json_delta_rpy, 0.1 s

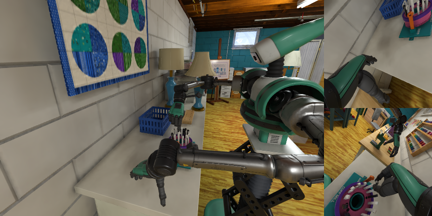R 423 111 185, 2 6 -100, -3 100 6, 1, tips 16 36 124, 17 58 126, 6 45 63, -10 43 56, -22 41 51. L 445 455 136, 0 1 -100, -77 63 1, 96, tips 15 17 120, 21 -111 122, 4 -112 123, -12 -112 118, -28 -109 99. Base. Camera 303 800 548, 28 -90 -34, -96 -29 -1

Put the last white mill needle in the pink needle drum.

{"right": {"position": {"x": 0.2, "y": 0.0, "z": -2.7}, "grip": 0.00}}
